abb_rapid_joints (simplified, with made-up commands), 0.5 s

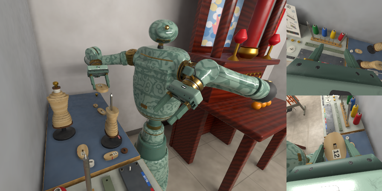R joints 73 53 -55 126 115 -79 18, 409 -93 1180, 20 68 -71, 96 -28 0, 66. L joints 84 91 -60 130 100 -70 49, 452 351 1238, 73 -21 -65, -26 -96 1, 67. Torso joints 404. Base. Camera 806 567 1485, -68 -60 -42, -69 72 8
T_ROB_R: MoveAbsJ [72.7,52.7,-55.4,126.3,114.8,-78.6,17.9], v10, fine, tool0;
T_ROB_R: g_MoveTo 66.2;
T_ROB_L: MoveAbsJ [83.6,90.7,-60.3,129.9,99.7,-70.0,48.5], v10, fine, tool0;
T_ROB_L: g_MoveTo 66.9;
Set_torso [404.2];
Set_base [0.0,0.0,0.0];

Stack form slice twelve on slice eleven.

T_ROB_R: MoveAbsJ [77.4,47.4,-58.2,132.8,109.7,-78.9,31.8], v150, fine, tool0;
T_ROB_R: g_MoveTo 62.3;
T_ROB_L: MoveAbsJ [83.6,90.7,-60.3,129.9,99.8,-70.0,48.5], v10, fine, tool0;
